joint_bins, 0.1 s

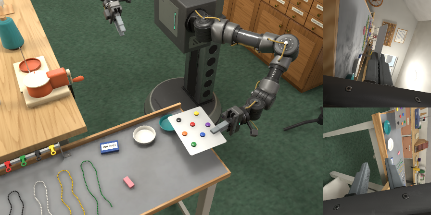R joints 115 12 -86 101 -35 16 -159, 452 159 219, -1 83 -56, -1 56 83, 30. L joints 77 124 -113 104 34 14 -1, 331 743 76, 99 12 -1, 1 0 100, 1. Torso joints 496. Camera 831 1289 946, -32 -62 -72, -89 46 0

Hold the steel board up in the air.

124 128 129 130 132 123 127 70 122 130 139 134 124 135 129 0 128
